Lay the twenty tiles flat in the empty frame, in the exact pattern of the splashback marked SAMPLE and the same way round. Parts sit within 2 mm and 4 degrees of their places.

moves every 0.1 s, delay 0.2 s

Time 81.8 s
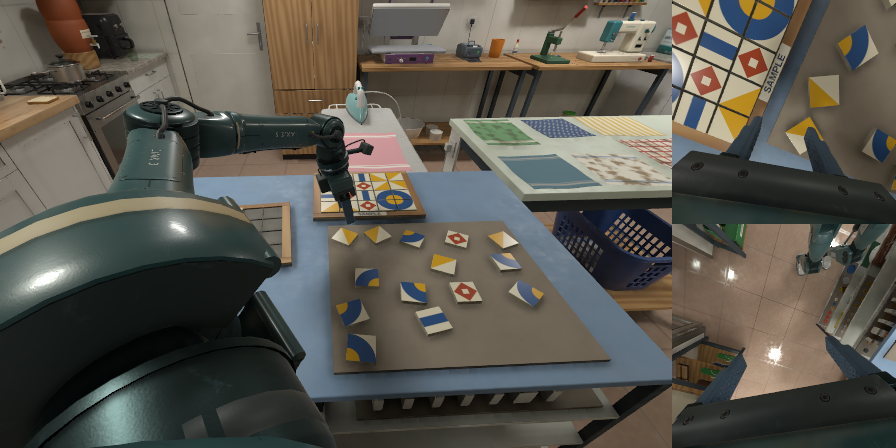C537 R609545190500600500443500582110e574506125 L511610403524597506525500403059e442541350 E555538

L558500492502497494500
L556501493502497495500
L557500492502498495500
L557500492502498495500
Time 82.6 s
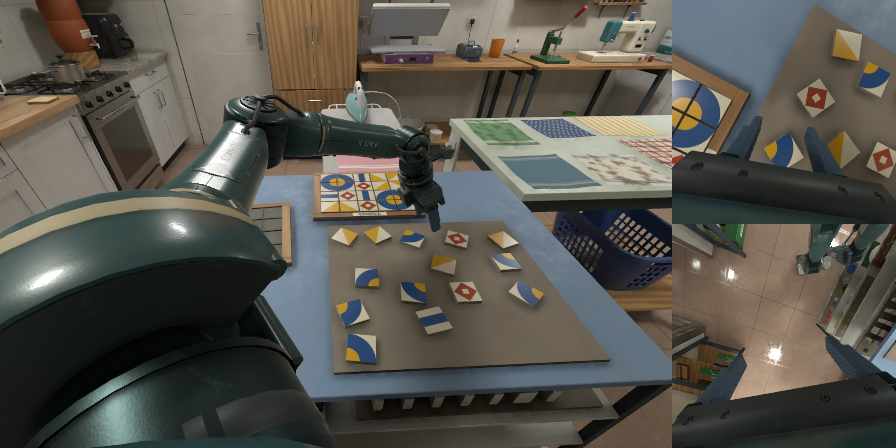C537 R609545190500600500443500582110e574506125 L559610396539591512531500405059e471541356 E555538

L557500492503498495500
L557500492502498494500
L555503492502498494500
L549506493502498495500
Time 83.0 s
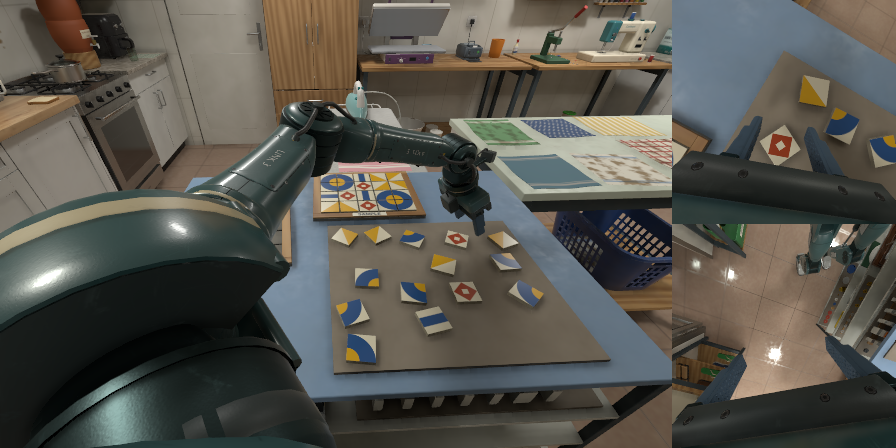C537 R609545190500600500443500582110e574506125 L583610393544588516534500406059e490543353 E555538

L536509495502498497500
L522511497501499498500
L509507499
hold
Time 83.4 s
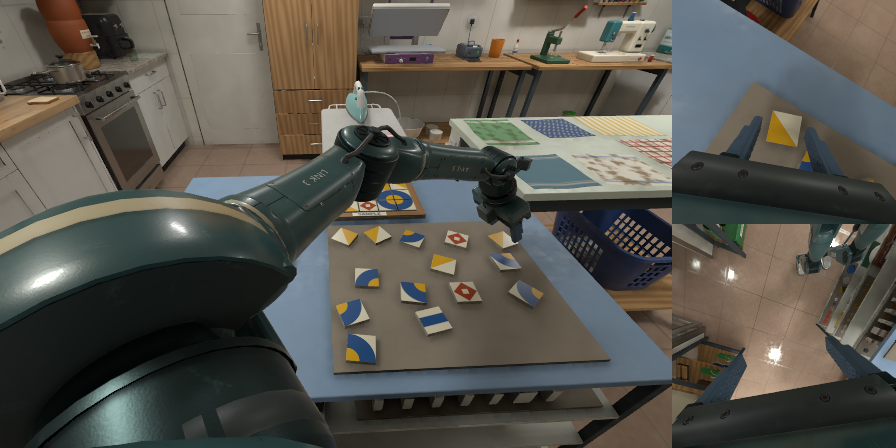C537 R609545190500600500443500582110e574506125 L601613390549585519537500407059e508548346 E555538

hold
hold
L500505500
L500510501
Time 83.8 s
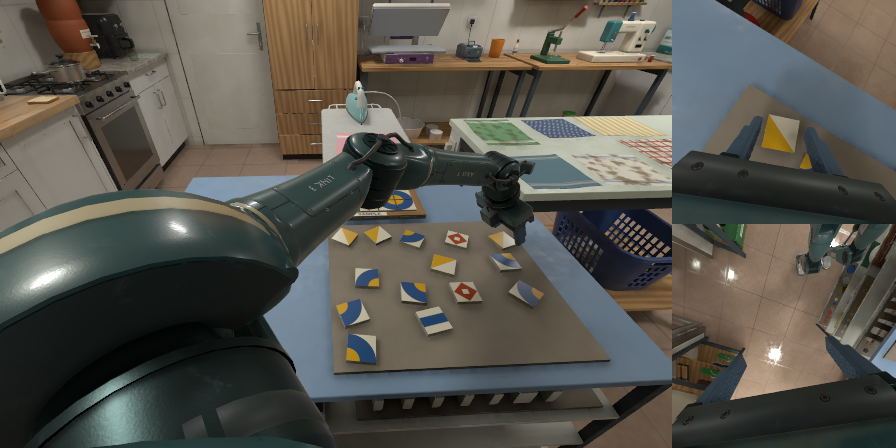C537 R609545190500600500443500582110e574506125 L602614390550585520537500407059e511550344 E555538

L500510500
L500506500
hold
hold
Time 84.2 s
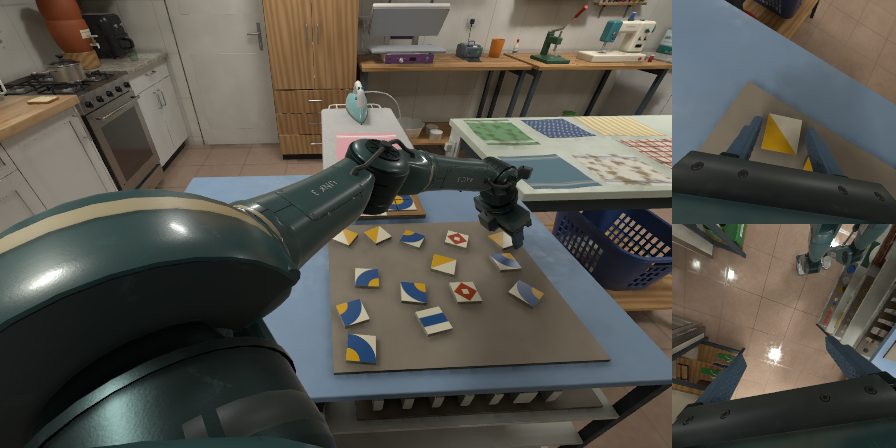C537 R609545190500600500443500582110e574506125 L602617390549585520537500407059e512552343 E555538

L500500500500501500480
hold
hold
hold
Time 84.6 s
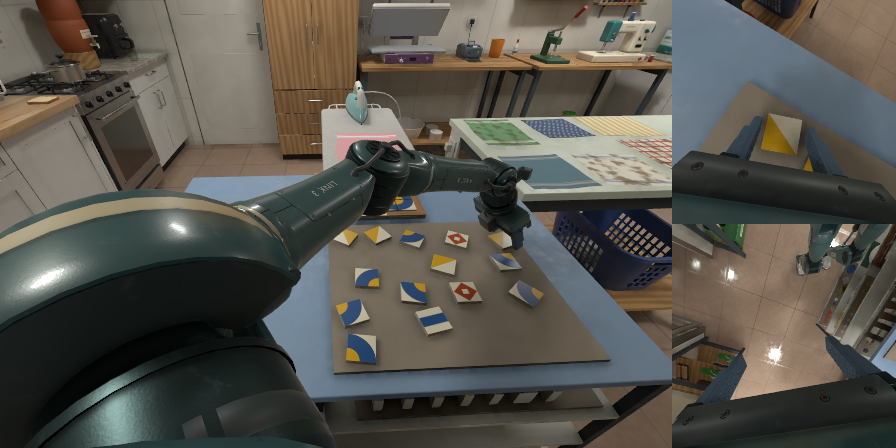C537 R609545190500600500443500582110e574506125 L602618390550585519536500407055e512552343 E555538

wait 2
L500499500
L498492501500500500490
L494484502
L478481505
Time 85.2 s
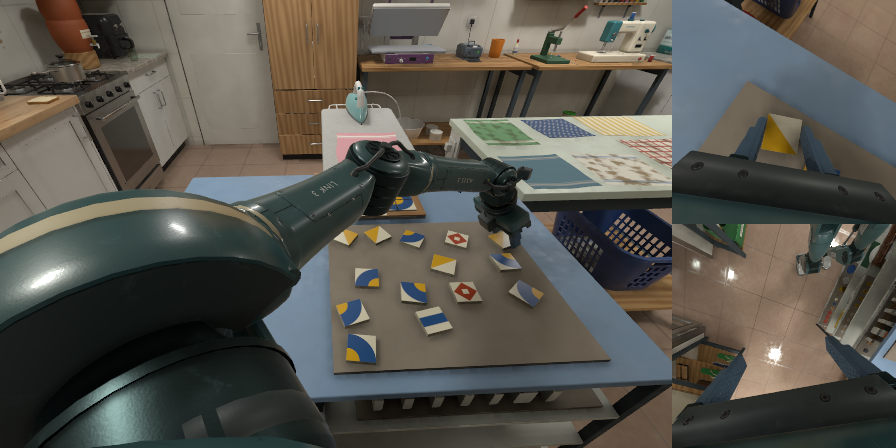C537 R609545190500600500443500582110e574506125 L602618390550585519536500407047e512552343 E555538

L460485508500502501500
L448491511500503500500
L444496511500503500500
L444499510499503500500
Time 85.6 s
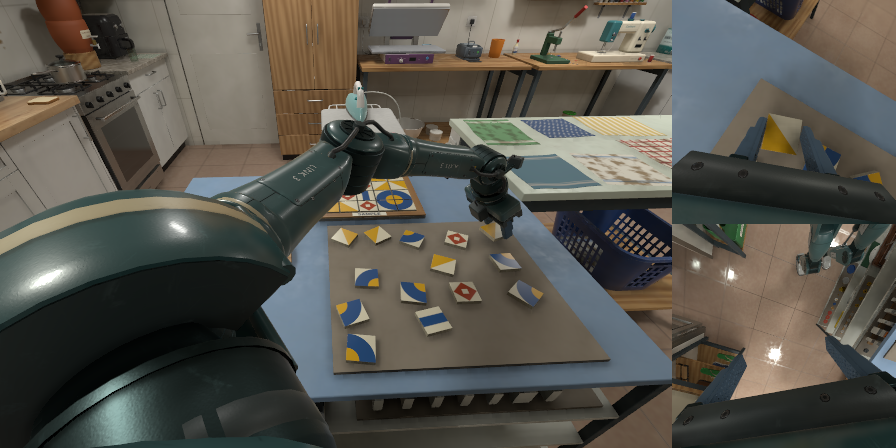C537 R609545190500600500443500582110e574506126 L594611392550585519535501406047e501546350 E555538

L445499511499503500500e448493507
L445500511499503500500
L444500511
L444501511500502501500
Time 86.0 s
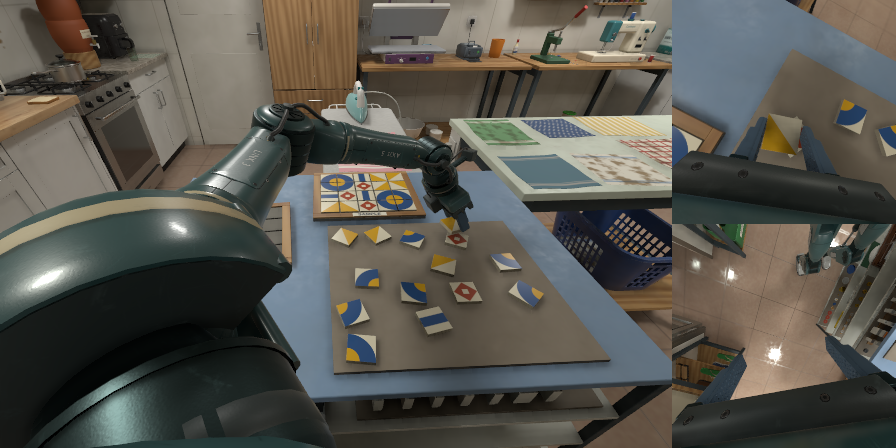C537 R609545190500600500443500582110e574506125 L570610396551584517531500405047e478543355 E555538

L444500511500503500500
L444500511499503500500
L445500511499503500500
L445500511500503500500
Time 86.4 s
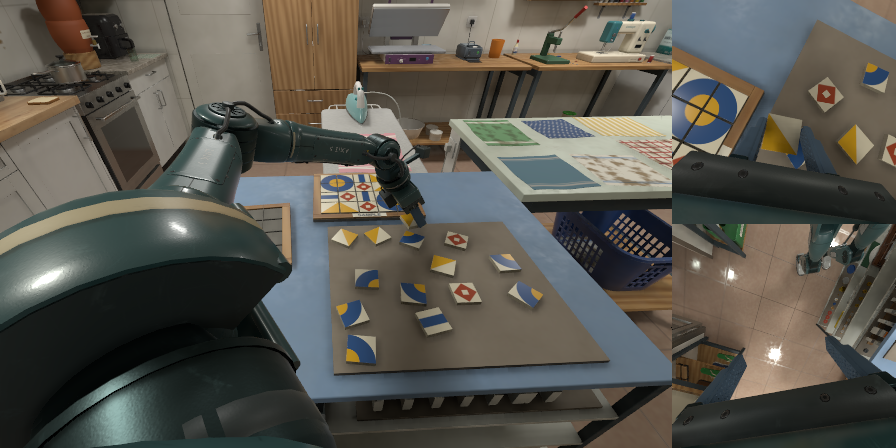C537 R609546190500600500443500582110e574507125 L547611401551585515528501404047e458543354 E555538

L445500511500503500500
L444500511500503500500
L445500511499503500500
L444500512
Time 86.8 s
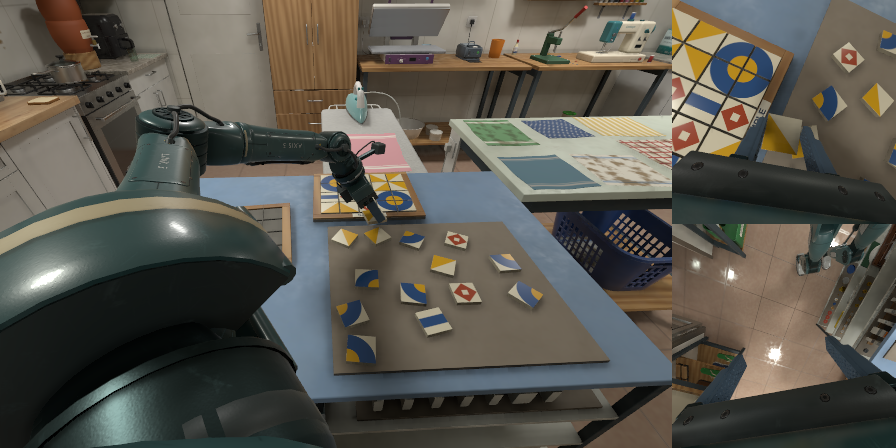C537 R609546190500600500443500582110e574507125 L523610406552585513524501403047e442543350 E555538

L444499511500502500500
L445500511500503500500
L446500511500503500500
L444500511500503500500e490502493
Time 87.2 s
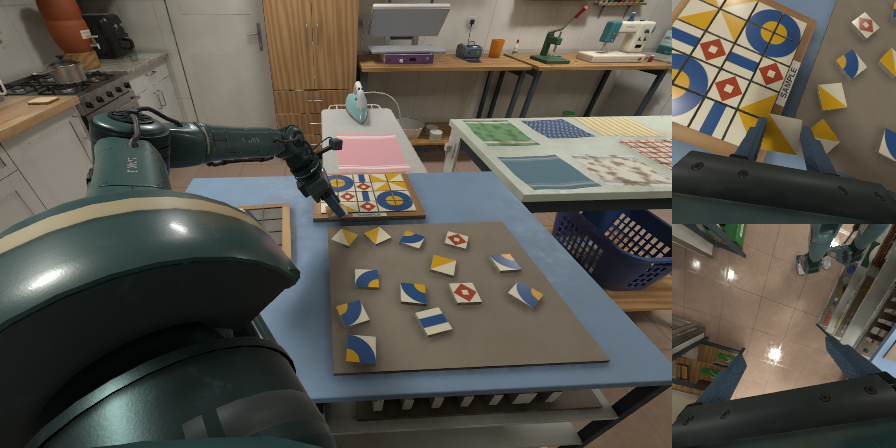C537 R609546190500600500443500582110e574507125 L500611411552585511521500402047e431543345 E555538

L445500511500503500500e493503495
L447501511500503500500
L451504510
L464507508500502500500
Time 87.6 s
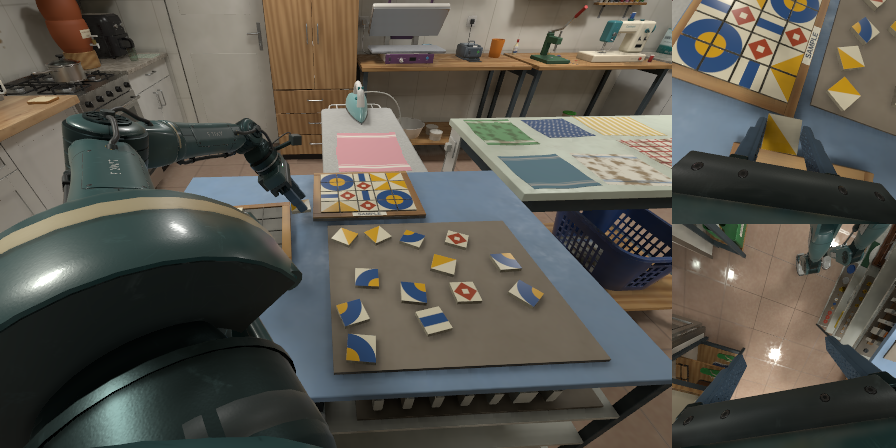C537 R609545190500600500443500582110e574506125 L477610415553584509516500401047e427542342 E555538

L477509505
L491507503
L497503501
hold
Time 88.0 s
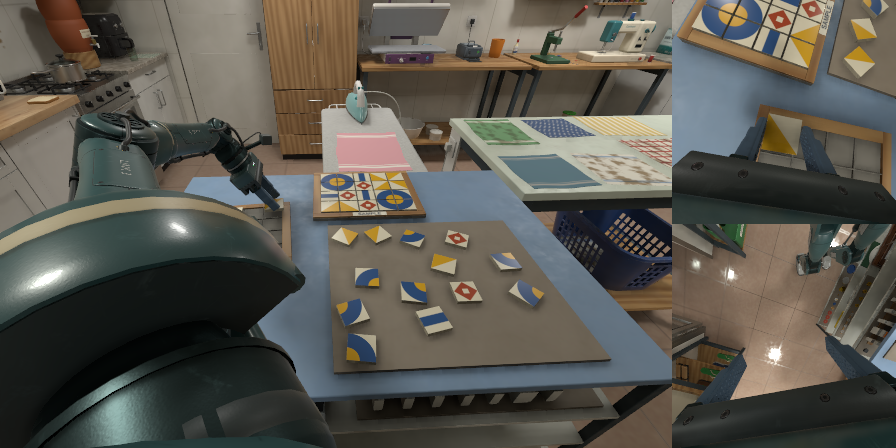C537 R609545190500600500443500582110e574506125 L461612419553584507514500401047e429543343 E555538

hold
L500503499
L500507498500501500500
L500508498
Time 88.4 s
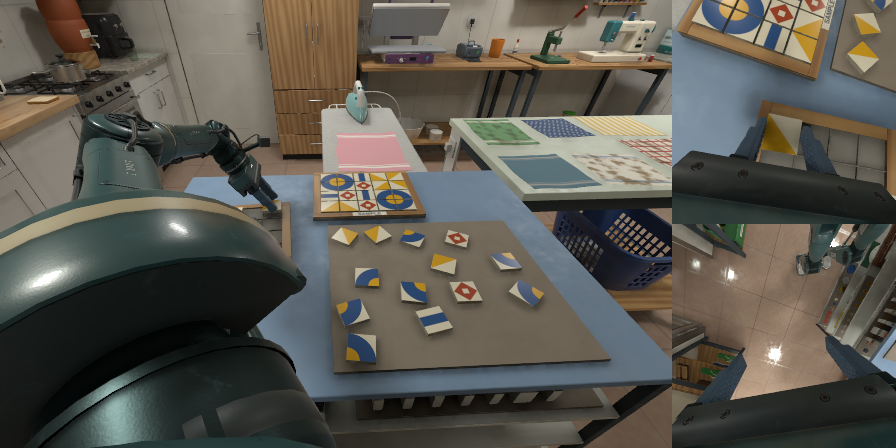C537 R609545190500600500443500582110e574506126 L460613419553585507514500401047e430543344 E555538

L500507500
L500505500
L500504500
hold
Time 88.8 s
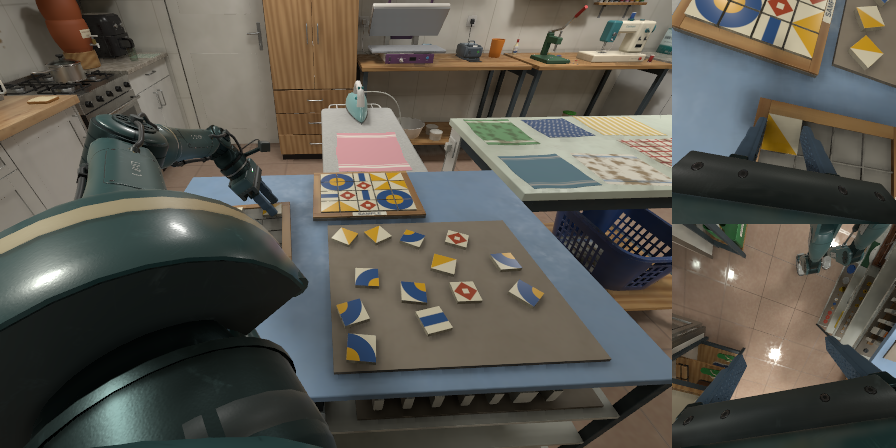C537 R609545190500600500443500582110e574506126 L460616418553585507513500401047e431544344 E555538

hold
hold
L500501500500500500510
L500501500500500500507
hold
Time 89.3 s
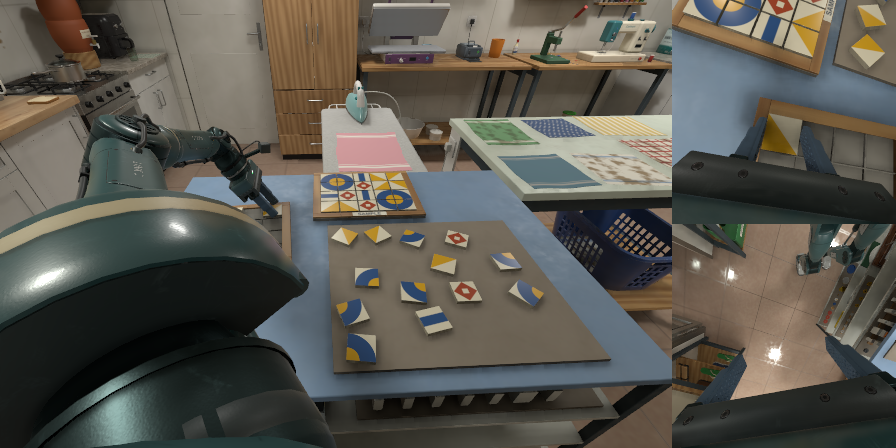C537 R609545190500600500443500582110e574506126 L460617418553584507513500401047e431544344 E555538

hold
L500498500500500500506
L503492499
L508485497500500501500
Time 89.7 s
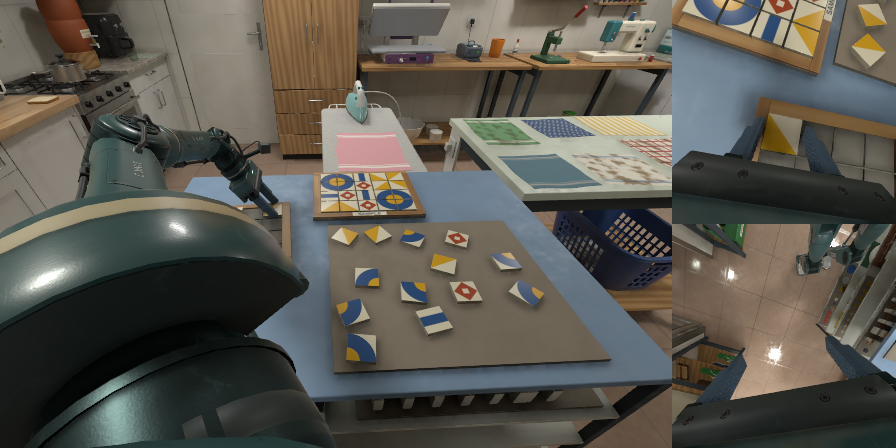C537 R609545190500600500443500582110e574506126 L460617418553584507513500401054e431544344 E555538

L524484492500500502500
L538486487500500503500
L549491483499501503500
L551496482499501503500
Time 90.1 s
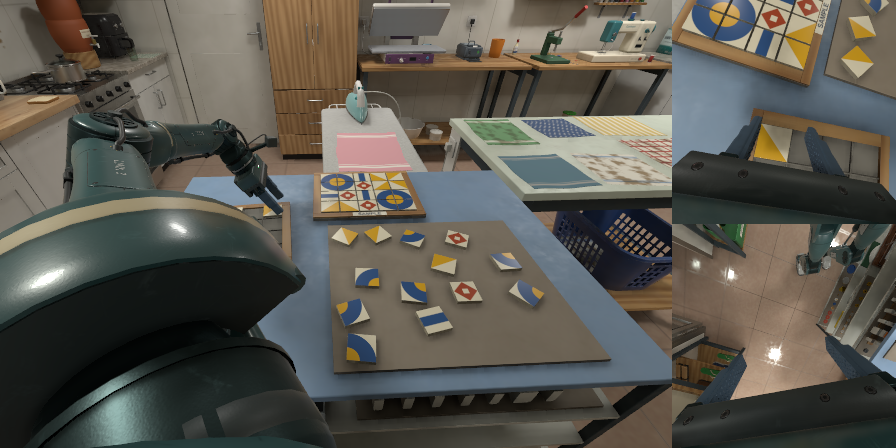C537 R609545190500600500443500582110e574506126 L467611416551585507513500401060e428542342 E555538

L553499482500500503500
L554500482500500503500
L553500482499500503500
L553501481499501503500
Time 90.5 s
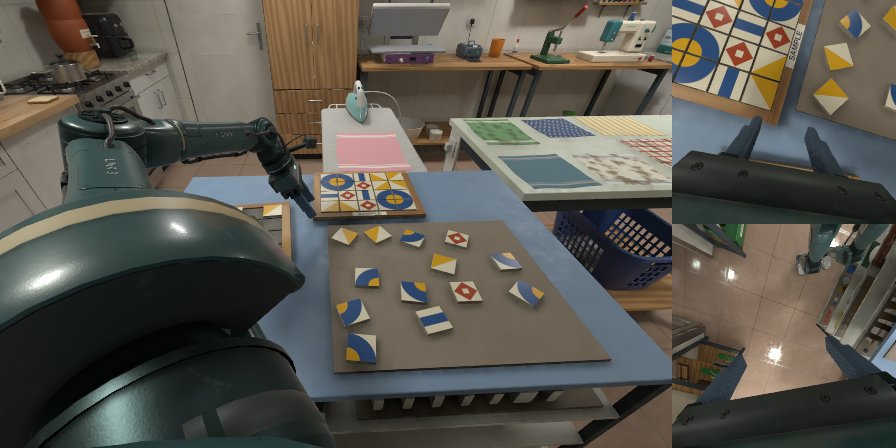C537 R609545190500600500443500582110e574506126 L488609409547588506512501401060e427541342 E555538

L553501482500501503500
L552500482500500503500
L552500482499500503500
L553500482499500504500
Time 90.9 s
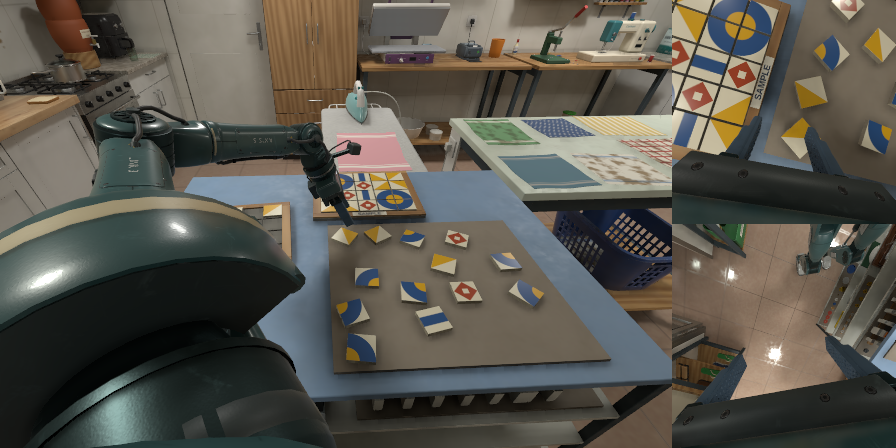C537 R609545190500600500443500582110e574506126 L511610401543590505511501401060e434543346 E555538

L553500482500500504500e536501514
L552500482500500503500e537498512
L553499482500500503500e541501510
L553500482500500503500e545502509
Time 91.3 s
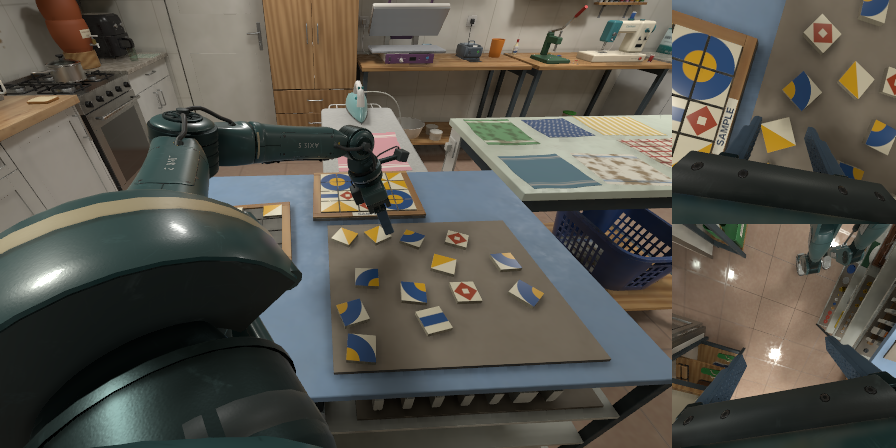C537 R609545190500600500443500582110e574506125 L533610393539592504511500401060e447545352 E555538

L553500482500501503500
L552500482500501503500
L553500481500500503500
L553500482500500503500
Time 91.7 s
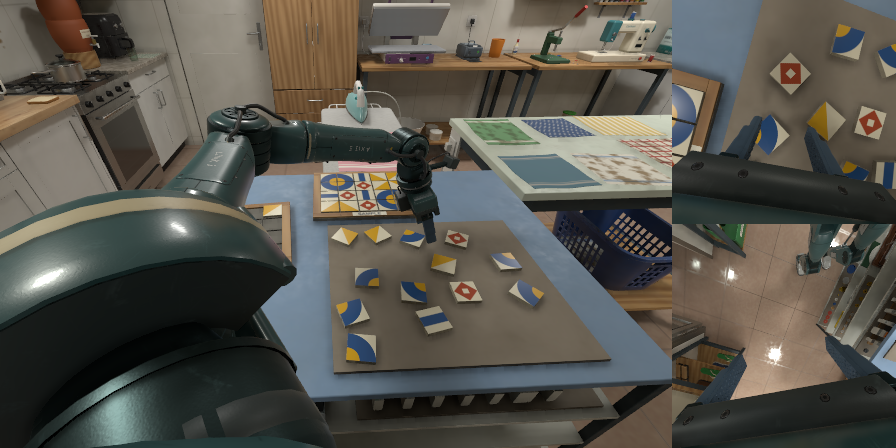C537 R609545190500600500443500582110e574506125 L555609385534594504510500401060e465545355 E555538

L553500482500500503500
L552501482500500503500
L551503482500501503500
L546506484500501503500
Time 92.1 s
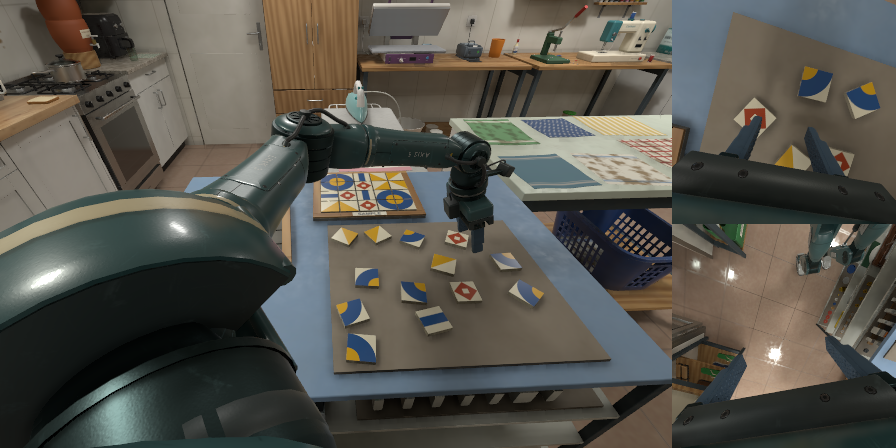C537 R609545190500600500443500582110e574506126 L577610378530595503510500401060e488546354 E555538

L534510488500500502500
L520512493
L508508498
hold
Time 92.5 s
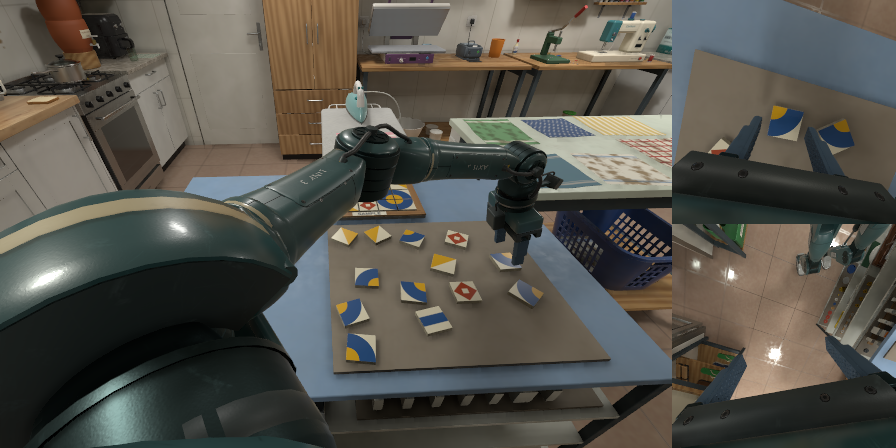C537 R609545190500600500443500582110e574506126 L594613372526597502510500400060e509548345 E555538

hold
hold
L500507500500501500500
L500512500500501501500
L500511499
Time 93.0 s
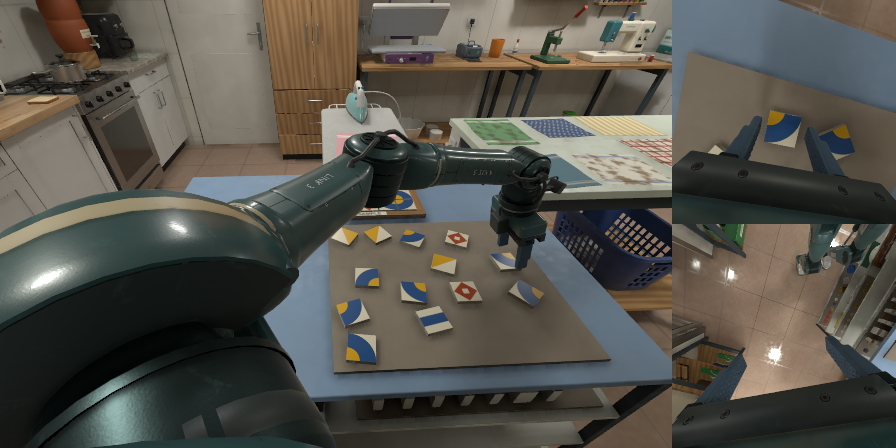C537 R609545190500600500443500582110e574506126 L596614371526596503510500400060e512549344 E555538

L500505500
L500502500
hold
hold
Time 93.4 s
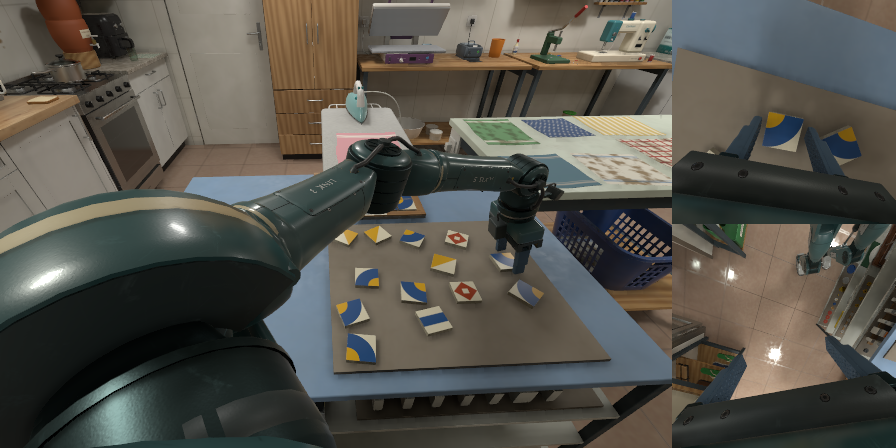C537 R609545190500600500443500582110e574506126 L596618371525597502509500400060e513551343 E555538

L500500500500500500479
hold
hold
hold
hold
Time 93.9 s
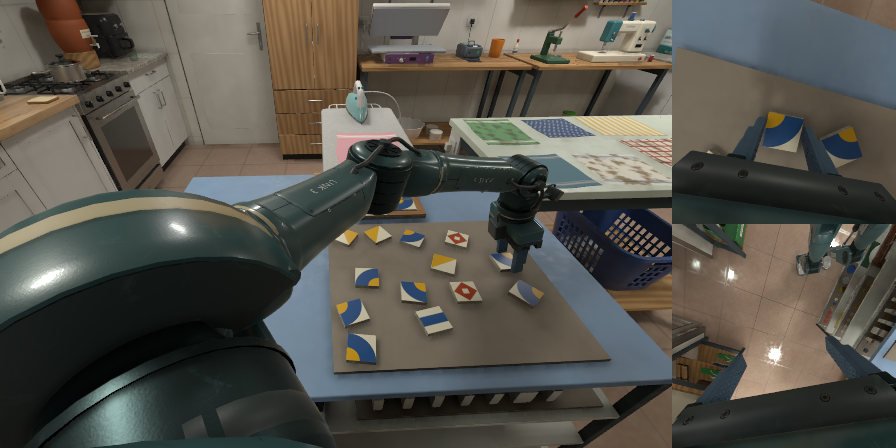C537 R609545190500600500443500582110e574506126 L596618371525597502509500400048e513551342 E555538

hold
L500499500
L499491500
L494483500
L478480501
L460483502
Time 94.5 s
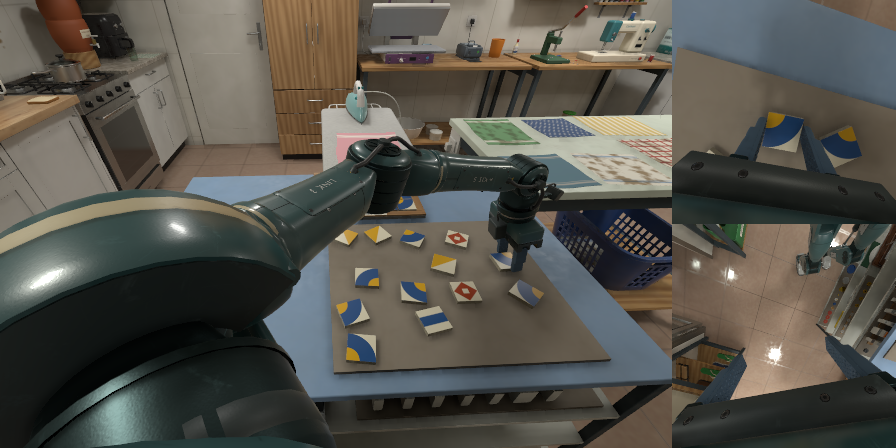C537 R609545190500600500443500582110e574506125 L595617371525597502509500400047e513551343 E555538

L449489503
L445495503e443489519
L442498503500499500500
L442499502
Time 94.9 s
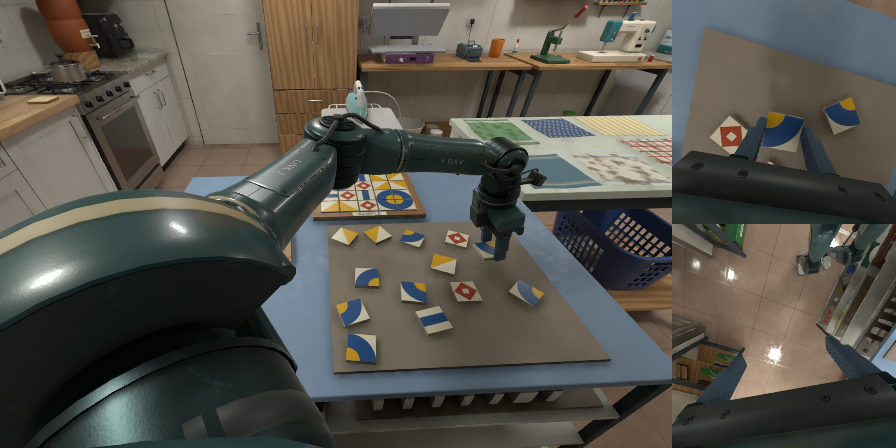C537 R609545190500600500443500582110e574506125 L582610372526597503509501400047e496546351 E555538

L442499502
L443500502499499501500
L443501503
L443500503
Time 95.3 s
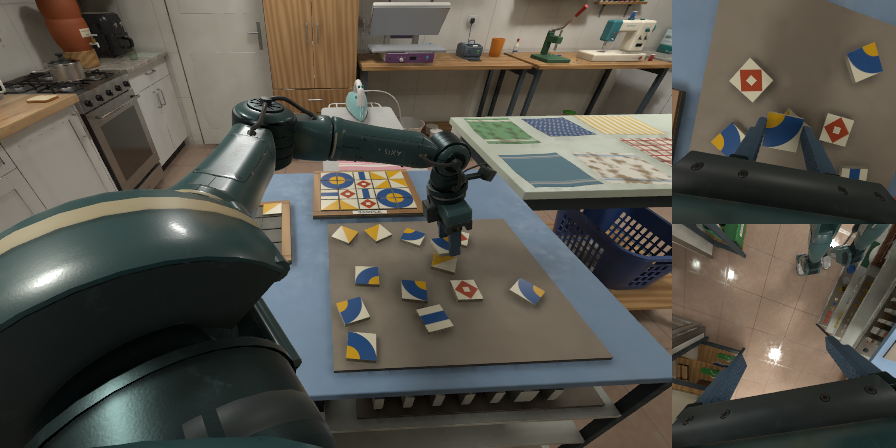C537 R609543190500600500443500582110e574505126 L558608373526596504510501400047e471542356 E555538

L442500503499500500500
L444500502e450496484
L444500502
L444500502500499500500
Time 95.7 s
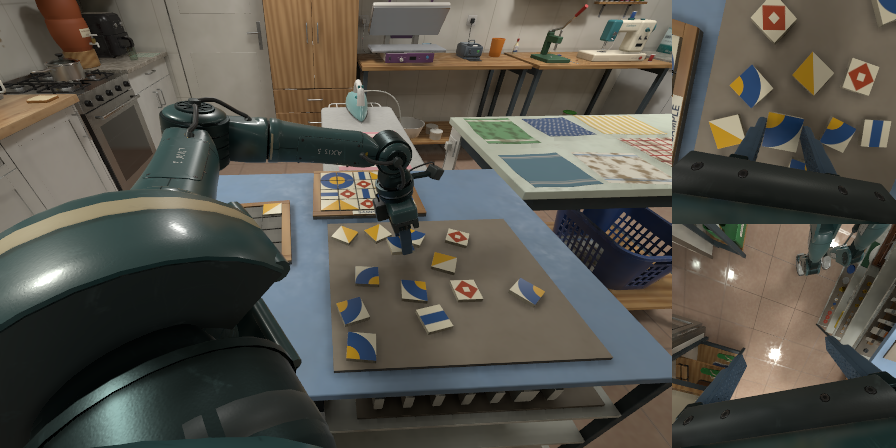C537 R609543190500600500443500582110e574505126 L534608374526597503511501401047e449542352 E555538

L443501503
L443500503
L444499503
L444499502499499500500
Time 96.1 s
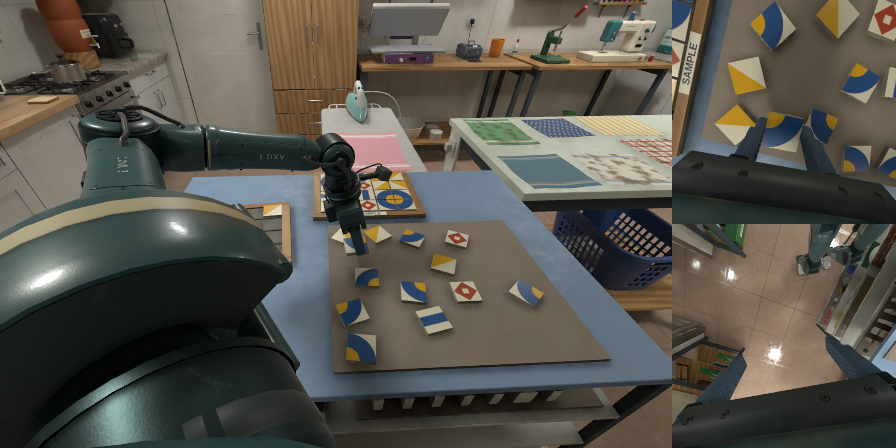C537 R609545190500600500443500582110e574506126 L510610375526596504512501401047e429542343 E555538

L445500502e469499470
L443500503e472500469
L443500503e475500469
L444501502e478500470
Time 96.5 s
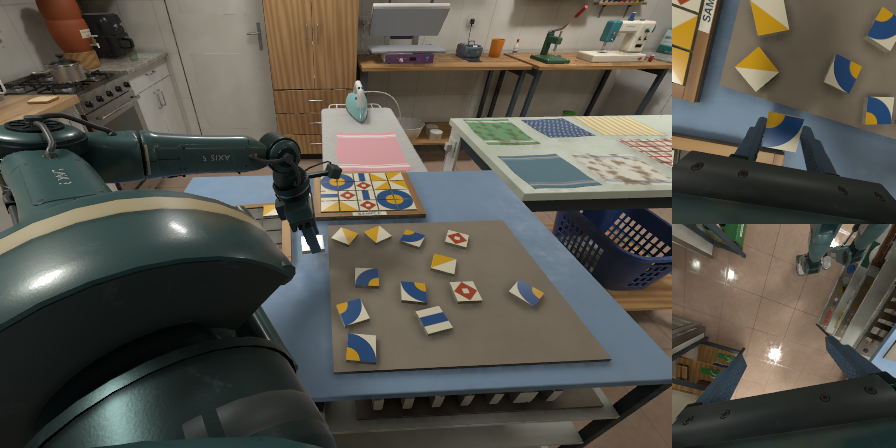C537 R609544190500600500443500582110e574506126 L487609376526596503512500401047e414541330 E555538

L446503502500499500500e482501472
L451505502e486500477
L464509502e492500487
L478510501e498502492
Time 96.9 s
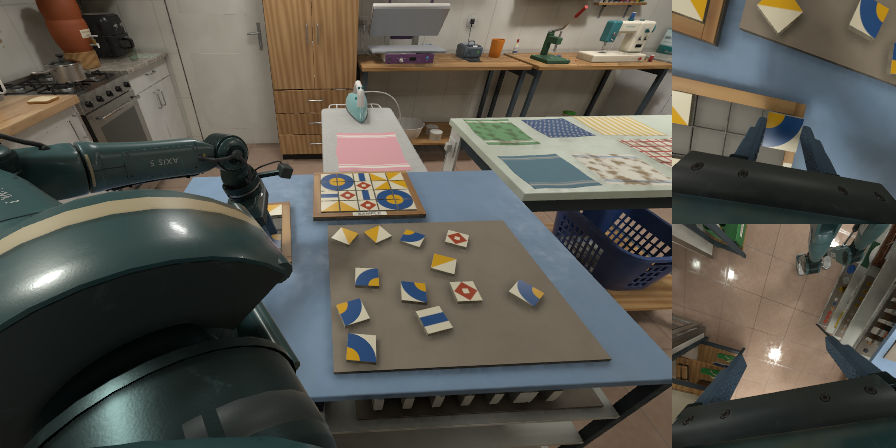C537 R609545190500600500443500582110e574506126 L463610377526596504513500401047e404541317 E555538

L490507501
hold
L500501500
hold
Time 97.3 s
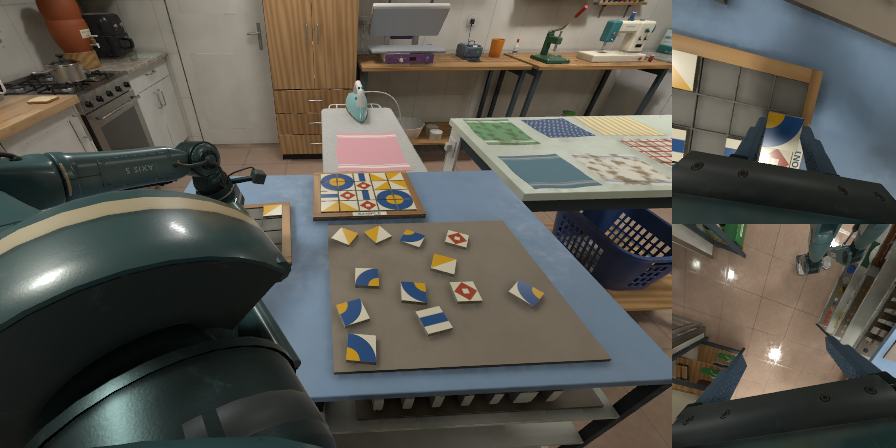C537 R609545190500600500443500582110e574506125 L452613378526596504513500401047e402541313 E555538

hold
L501503500
L501507499500501500500
L500508499
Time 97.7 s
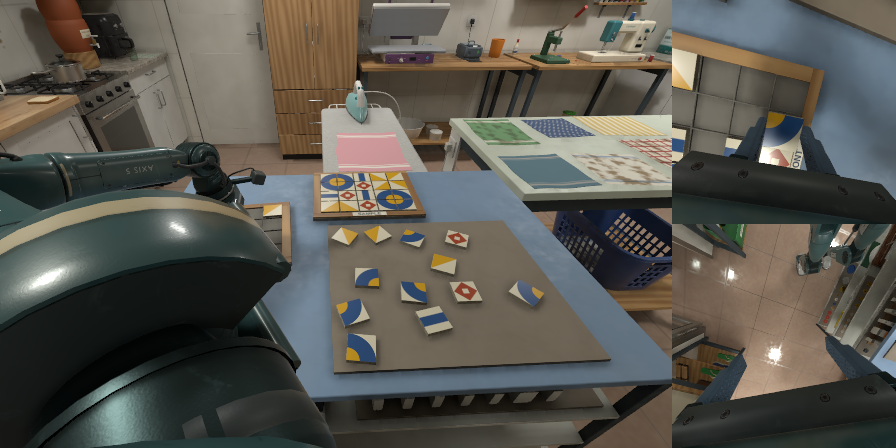C537 R609545190500600500443500582110e574506125 L452614378526596504513500401047e402541313 E555538

L499507500
L500505500
L500503500
hold
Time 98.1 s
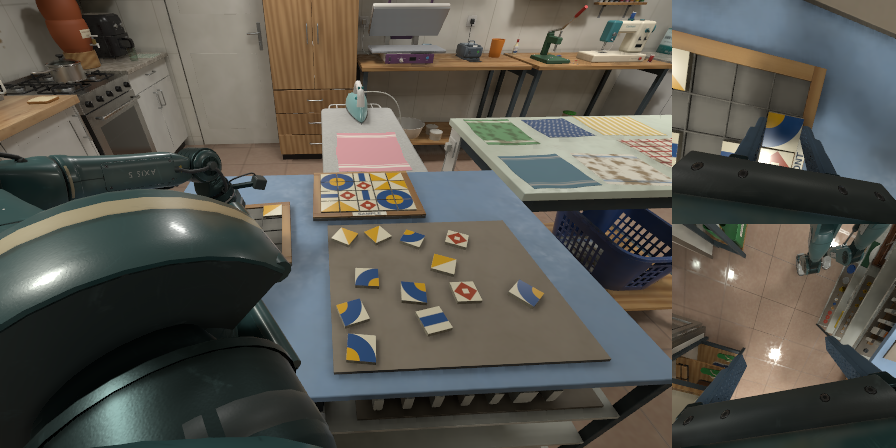C537 R609545190500600500443500582110e574506125 L452617378526596504513500401047e402542314 E555538

L500501500
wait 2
L500501500499500500510
L500501500499500500507
L500501500500500500500
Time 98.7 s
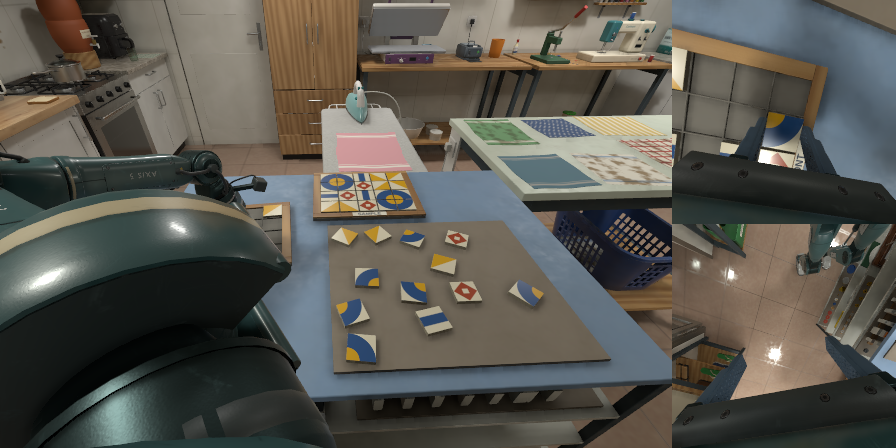C537 R609545190500600500443500582110e574506126 L452617378526597504513500401047e402542314 E555538

hold
L501495499500500500505
L503487498
L513483493500499501500
